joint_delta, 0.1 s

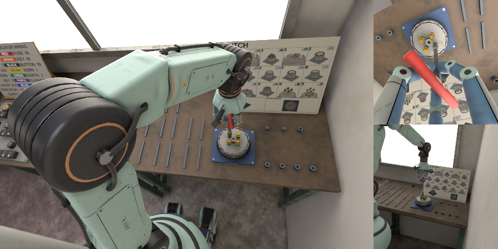R joints 29 7 110 6 55 -71, 360 -197 213, 0 0 -100, 78 63 0, 5, tips 0 -9 146, 9 6 146, -9 6 146. Torso joints 236. Base. Camera 21 -212 810, 45 23 -87, 15 -97 -18

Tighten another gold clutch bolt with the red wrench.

R500500499499500781495t500509495i486493491m513492492 B500500500
